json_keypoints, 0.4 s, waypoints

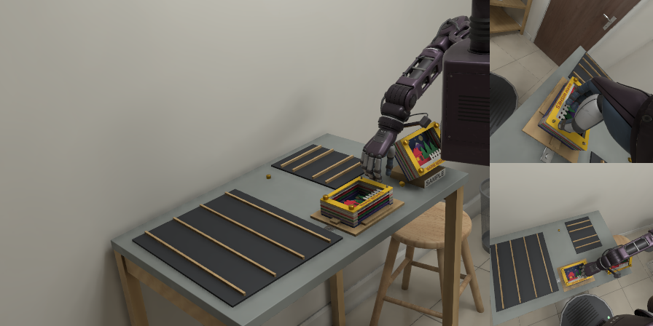R 308 -115 94, 0 0 -100, 29 96 0, 29, tips 11 14 105, 18 56 106, 3 55 105, -11 56 102, -23 57 92. Base. Camera -206 1254 834, 51 -75 -42, -85 -51 -11
{"arm": {"points": [307.6, -115.1, 214.2, 300.9, -138.5, 94.2, 315.1, -92.1, 94.2], "thumb": [10.9, 14.1, 105.4], "index": [17.6, 55.6, 105.7], "middle": [3.1, 54.8, 105.2], "ring": [-10.5, 55.9, 102.4], "little": [-23.4, 57.1, 92.0]}, "base": [0.0, 0.0, 0.000]}

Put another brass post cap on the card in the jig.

{"arm": {"points": [308.0, -114.7, 213.8, 302.5, -133.8, 93.8, 313.9, -96.2, 93.8], "thumb": [12.2, 22.7, 104.5], "index": [17.2, 54.9, 105.1], "little": [-23.3, 57.8, 92.1]}}
